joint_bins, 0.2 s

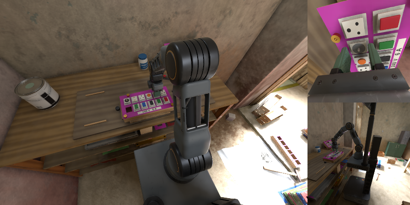R joints 2 23 113 0 45 89, 475 -13 97, 0 0 -100, -100 1 0, 42. Torso joints 510. Base. Camera 9 145 677, 55 -17 -82, -30 -96 0

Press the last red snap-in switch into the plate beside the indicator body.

131 127 123 128 134 127 114 128 128 128 128
